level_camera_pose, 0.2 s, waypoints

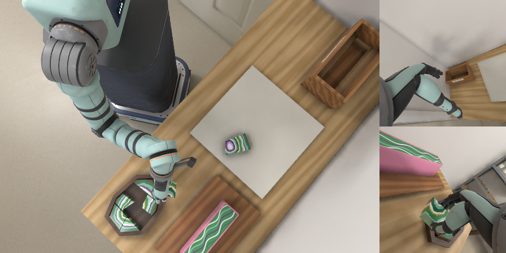R -84 941 -59, 2 100 0, -25 1 -97, 42, tips 12 12 104, 17 67 106, 3 67 105. L 210 542 401, 0 100 0, -98 -1 21, 81, tips 13 10 103, 18 -89 104, 3 -90 105. Base. Camera 1041, -1 99 14, 100 1 0
R479735235502600500475501403042t500500500i500500500m500500500 L553636350500600500402499521081t500500500i500500500m500500500 B500500500

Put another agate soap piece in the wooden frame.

R464736232500600500456500410028t501514498i500490499m500496499
